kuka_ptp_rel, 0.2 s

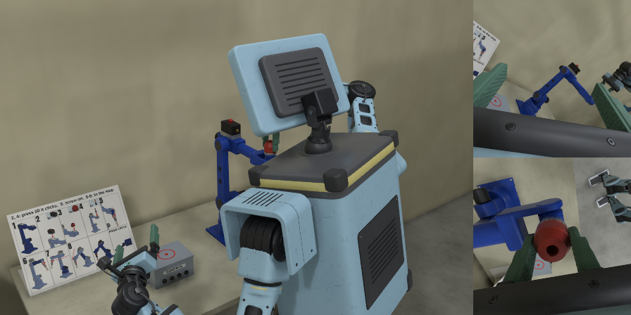R joints 142 61 -112 111 -68 96 154, 396 -326 487, 0 0 -100, -96 28 0, 42. L joints 2 25 26 123 -67 54 -25, 406 301 417, 66 -72 19, -68 -47 56, 110. Torso joints 498. Base. Camera -490 1024 1133, 56 -73 -39, -80 -61 -1

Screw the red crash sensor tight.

R: PTP_REL {A1 -0.04, A2 -0.01, A3 0.03, A4 -0.02, A5 0.01, A6 0.01, A7 -0.25}
R: GRIP(54.1)
